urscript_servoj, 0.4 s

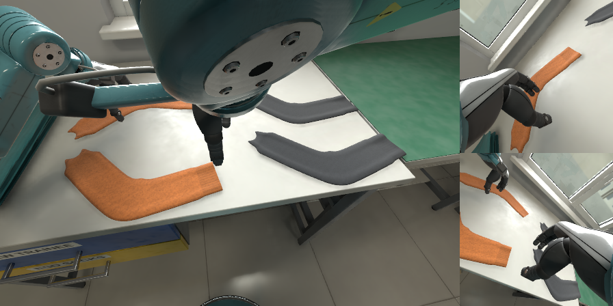R joints 137 10 -85 122 -94 96 -69, 409 18 984, 0 0 -100, 100 0 0, 57, tips 15 11 124, 21 83 126, 4 84 125. L joints 70 42 -33 107 45 -96 36, 612 272 879, -1 0 -100, -100 0 1, 58, tips 15 -11 125, 21 -83 126, 4 -84 125. Torso joints 149. Base. Head 0 52. Camera 217 0 1192, 62 0 -79, 0 -100 0
servoj([2.3920, 0.1801, -1.4907, 2.1283, -1.6344, 1.6800, -1.2010]) # right
rq_move(102) # right
set_thumb([0.015, 0.011, 0.124]) # right
set_index([0.021, 0.083, 0.126]) # right
set_middle([0.004, 0.084, 0.125]) # right
servoj([1.2213, 0.7408, -0.5715, 1.8688, 0.7784, -1.6778, 0.6202]) # left
rq_move(102) # left
set_thumb([0.015, -0.011, 0.125]) # left
set_index([0.021, -0.083, 0.126]) # left
set_middle([0.004, -0.084, 0.125]) # left
set_torso([0.149])
set_base([0.000, 0.000, 0.0000])
set_head([0.0021, 0.9070])

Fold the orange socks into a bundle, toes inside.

servoj([2.3915, 0.1834, -1.4904, 2.1312, -1.6348, 1.6794, -1.2008]) # right
servoj([1.2229, 0.7389, -0.5733, 1.8689, 0.7767, -1.6796, 0.6212]) # left
set_thumb([0.015, -0.011, 0.124]) # left
set_base([0.010, 0.091, 0.0199])
